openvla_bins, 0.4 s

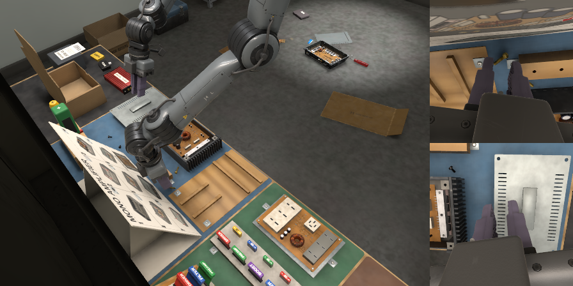R -266 -180 1166, -14 84 53, -80 -41 44, 18. L -150 115 1011, 20 60 78, -40 -67 62, 21. Base. Camera 868, -7 -66 -75

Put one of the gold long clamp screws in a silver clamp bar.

128 128 128 128 128 128 48 127 131 132 128 130 130 58 128 128 128
